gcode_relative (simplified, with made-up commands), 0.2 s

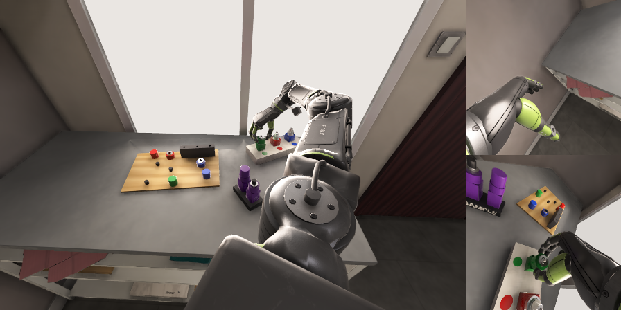R 256 -718 92, 0 -1 -100, 80 59 0, 32, tips 15 22 125, 24 69 125, 6 69 126, -10 40 66, -22 39 60. L 580 111 231, 0 0 -100, -100 0 0, 96, tips 15 12 123, 21 -106 124, 4 -106 125, -13 -107 122, -28 -104 102. Base. Head -63 41. Camera 61 -78 574, 35 -67 -66, -89 -46 0

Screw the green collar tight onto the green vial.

T1 G91 G1 X0.0 Y0.4 Z-0.7 A0.2 B0.2 C-2.4 S17.1
T1 M100 (thumb) 0.8 9.9 -1.7
T1 M100 (index) -0.8 -0.9 -0.8
T1 M100 (middle) 0.0 -0.9 -1.6
T1 M100 (ring) 0.0 0.0 -2.1
T1 M100 (little) 0.7 0.0 -2.1
